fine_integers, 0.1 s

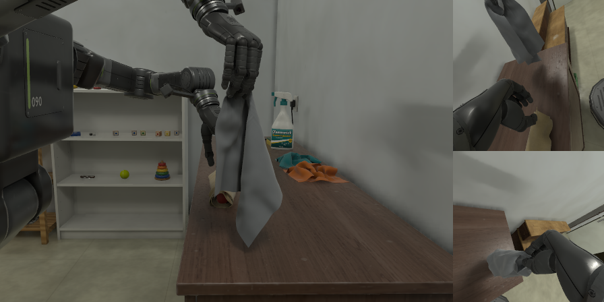R 428 -8 1093, 0 0 -100, 70 -71 0, 0, tips 15 42 125, 21 54 126, 3 50 125, -13 47 122, -28 49 109. L 388 196 917, 0 0 -100, -58 82 0, 24, tips 15 -27 124, 21 -66 125, 4 -66 125, -12 -67 121, -28 -69 109. Base. Camera 377 -670 1108, 4 98 -18, 100 -4 1
42761,-836,109306,29025,11960,-66,0,1539,4201,12467,2130,5407,12643,333,4960,12527,-1260,4723,12179,-2807,4898,10874,38791,19643,91724,9523,-29933,30,2437,1513,-2695,12443,2128,-6637,12536,421,-6626,12530,-1241,-6691,12149,-2801,-6869,10907,0,0,0

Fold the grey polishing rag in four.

42756,-835,109312,29022,11964,-68,0,1754,6353,11546,1981,3920,12037,422,4375,12205,-1260,4718,12179,-2788,4983,10870,38777,19644,91722,9528,-29930,32,2427,1529,-2696,12448,2124,-6634,12507,417,-6665,12549,-1244,-6684,12152,-2791,-6912,10905,-2,11,-1
